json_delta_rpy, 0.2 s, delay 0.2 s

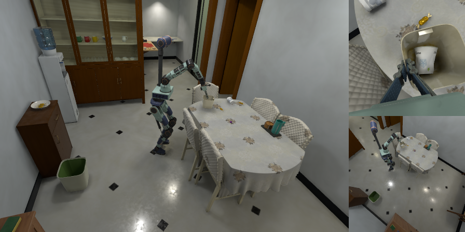R 572 227 877, 43 1 -90, 15 -99 6, 3. Base. Camera 546 -2100 2031, -15 82 -55, 98 21 6

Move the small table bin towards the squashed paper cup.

{"arm": {"position": {"x": -0.1, "y": -1.0, "z": 0.2}, "rotation": {"roll": 0.0, "pitch": -0.2, "yaw": 0.0}, "grip": 0.18}}
